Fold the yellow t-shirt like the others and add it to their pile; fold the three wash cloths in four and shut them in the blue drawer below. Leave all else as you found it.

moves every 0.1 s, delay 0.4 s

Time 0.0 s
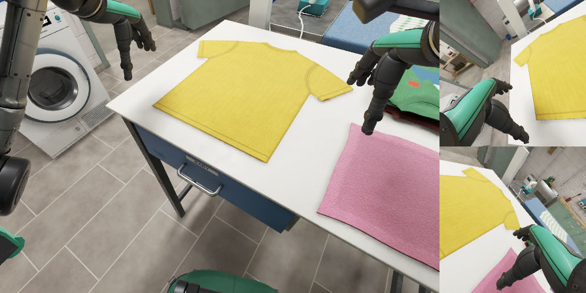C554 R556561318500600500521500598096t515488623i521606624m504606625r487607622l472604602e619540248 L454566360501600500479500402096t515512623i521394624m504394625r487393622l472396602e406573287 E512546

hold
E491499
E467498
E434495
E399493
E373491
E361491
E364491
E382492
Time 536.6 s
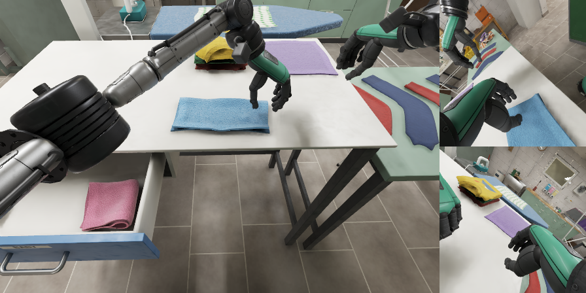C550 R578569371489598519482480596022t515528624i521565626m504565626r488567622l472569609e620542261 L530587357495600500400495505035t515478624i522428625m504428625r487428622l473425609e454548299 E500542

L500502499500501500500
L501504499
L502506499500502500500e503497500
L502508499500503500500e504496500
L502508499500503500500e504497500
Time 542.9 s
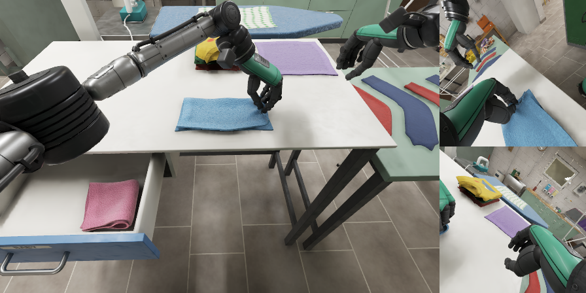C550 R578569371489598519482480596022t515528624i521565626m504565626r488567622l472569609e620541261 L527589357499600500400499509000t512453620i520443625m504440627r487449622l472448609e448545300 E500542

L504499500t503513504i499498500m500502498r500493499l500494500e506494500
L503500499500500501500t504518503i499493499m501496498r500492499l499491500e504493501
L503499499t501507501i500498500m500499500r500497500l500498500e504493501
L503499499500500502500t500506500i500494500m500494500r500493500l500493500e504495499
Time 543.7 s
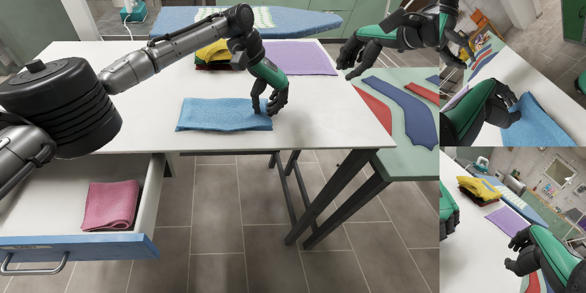C550 R578569371489598519482480596022t515528624i521565626m504565626r488567622l472569609e620542261 L530591357493600500401493510018t516471625i521438625m504438625r488438622l472436609e454542300 E500542

L501496500500500501500t500502500i500498500m500498500r500498500l500498500
L502496500t500507500i500493500m500493500r500493500l500493500
L500498500500500501500t500508500i500493500m500492500r500493500l500493500
hold
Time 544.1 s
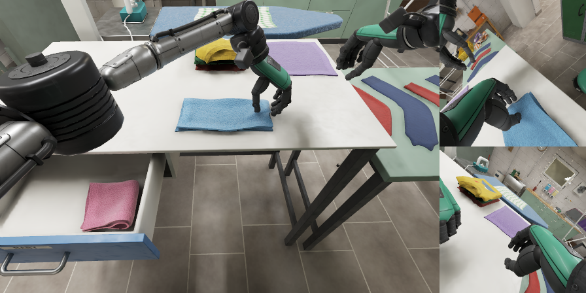C550 R578569371489598519482480596022t515528624i521565626m504565626r488567622l472569609e620542261 L530590357491600501401491510027t515474624i521432625m504432625r488432621l472429610e455540300 E500542

Lt500503500m500497500r500497500
L500499499
hold
hold
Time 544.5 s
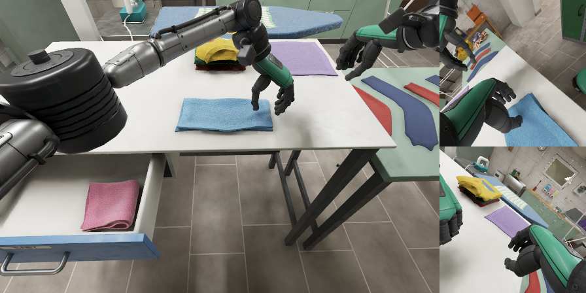C550 R578569371489598519482480596022t515528624i521565626m504565626r488567622l472569609e620542261 L531589357490599501401490510044t515482624i521424625m504424625r488424622l472421610e457539299 E500542

L500501500
L500503500500499499500
L500505500500498498500
L499507501500498498500
L500508501500498498500
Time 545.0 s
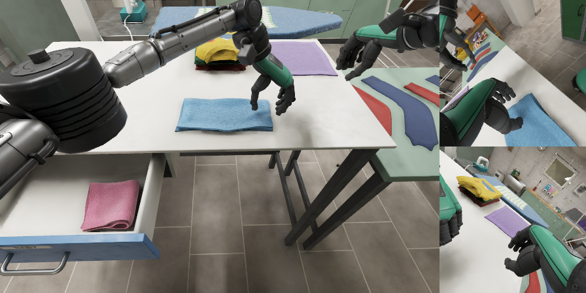C550 R578569371489598519482480596022t515528624i521565626m504565626r488567622l472569609e620542261 L531589357490599501401490510047t515484624i521423625m504422625r487422621l472420610e457539299 E500542

L500508500
L500507500500499499500
L500507500
hold
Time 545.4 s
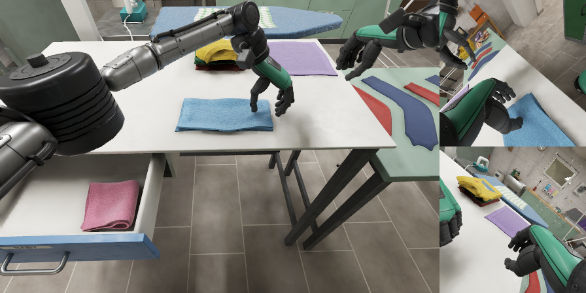C550 R578569371489598519482480596022t515528624i521565626m504565626r488567622l472569609e620542261 L531591357491600501401491508047t515484624i521423625m504422625r487422621l472420610e455541300 E500542

hold
Lt500497500i500502500m500502500r500502500l500501500
Lt501494500m500501500r500505500l500505500
Lt501486498i500506499m500503499r500505500
